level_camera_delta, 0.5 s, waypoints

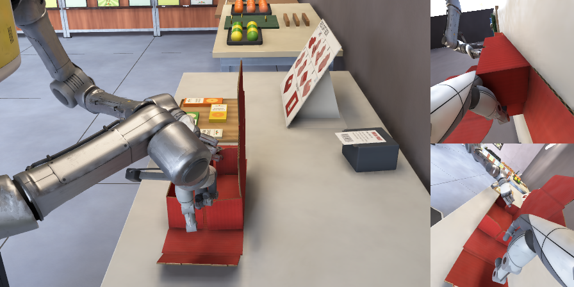R -53 531 792, 4 100 7, 16 -7 98, 27, tips 15 21 122, 17 81 123, 6 47 81, -11 44 71. L 3 572 1131, 89 44 -11, 5 16 99, 0, tips 19 -44 122, 20 -57 124, 7 -48 68, -11 -47 60. Base. Camera 627, -1 43 90, 100 3 0

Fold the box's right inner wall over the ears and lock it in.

R499533445506500503501t500501500i500500500m500500500r500500500 L500502500500500498501t503473485i506525482m500500500r500500500 B500500500
